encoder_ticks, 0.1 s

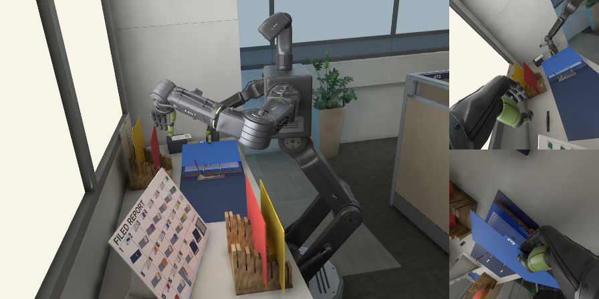R joints 33 67 -56 69 129 -74 59, 396 -347 89, -11 99 -9, 14 -7 -99, 0, tips 16 39 123, 21 49 123, 6 48 123, -12 47 122, -27 49 109. L joints 96 75 -78 99 130 -70 -45, 442 272 392, 9 -23 -97, -34 91 -25, 29, tips 15 -25 124, 21 -69 125, 4 -69 125, -12 -70 122, -27 -72 109. Torso joints 443. Base. Camera 145 1397 775, 9 -92 -38, -100 -7 -7
2421,2811,1411,2831,3516,1201,2714,0,16,39,123,21,49,123,6,48,123,-12,47,122,-27,49,109,3144,2899,1159,3178,3529,1257,1531,29,15,-25,124,21,-69,125,4,-69,125,-12,-70,122,-27,-72,109,443,0,0,2048

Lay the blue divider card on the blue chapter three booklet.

2407,2805,1413,2841,3524,1216,2711,0,18,72,105,19,30,112,4,42,119,-12,45,121,-27,48,109,3144,2899,1159,3178,3530,1257,1531,29,15,-25,124,21,-68,126,4,-69,125,-12,-70,122,-27,-71,109,443,0,0,2048
